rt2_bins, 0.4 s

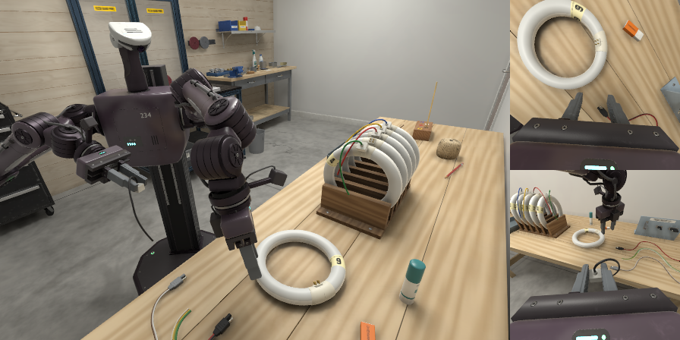R 512 105 180, 41 82 -41, 91 -41 9, 21. L 711 357 101, 16 21 -96, 99 3 17, 46. Camera 1056 348 467, -89 6 -45, 9 100 -5

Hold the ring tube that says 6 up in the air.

0 143 71 144 126 122 138 255 136 136 117 165 138 122 149
